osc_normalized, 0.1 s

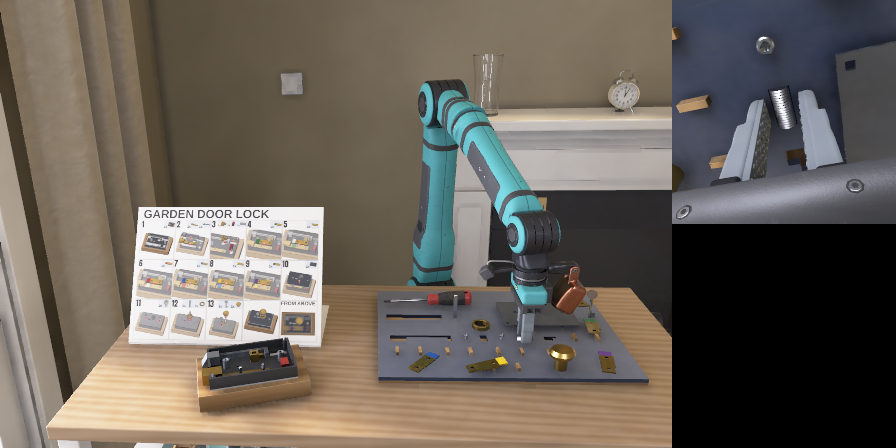R 609 154 26, 0 0 -100, -100 -3 0, 23. Camera 1789 -126 681, -94 -9 -33, -8 100 -3

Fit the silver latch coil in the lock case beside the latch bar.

[-0.001, 0.003, -0.001, 0.000, 0.000, 0.000, 1.00]
